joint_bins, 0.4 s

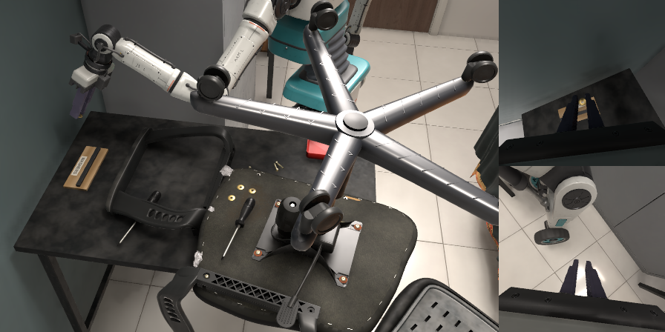R joints -6 60 -82 79 -63 -9 -103, 87 -364 449, 16 24 -96, 94 -34 8, 18. L joints 0 55 35 93 42 -93 -12, 408 678 896, 36 29 -89, 21 -95 -22, 18. Torso joints 332. Base. Camera -608 1373 1845, 37 -59 -72, -84 -55 2

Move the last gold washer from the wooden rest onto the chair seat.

129 128 127 128 129 128 127 35 127 128 130 129 128 128 127 32 128 128 128 160
